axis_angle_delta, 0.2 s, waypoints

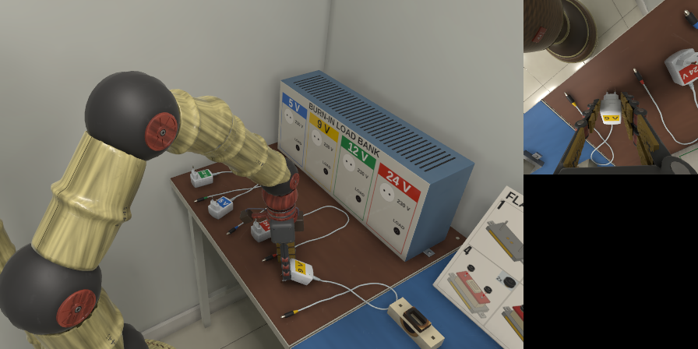R 491 57 63, 8 -7 -99, 69 72 1, 42. Base. Camera -22 -417 883, 53 59 -62, 75 -66 1

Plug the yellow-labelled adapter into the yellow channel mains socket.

position: 0.0 -0.1 0.6; gripper: 3.0
base: 0.0 0.0 0.0
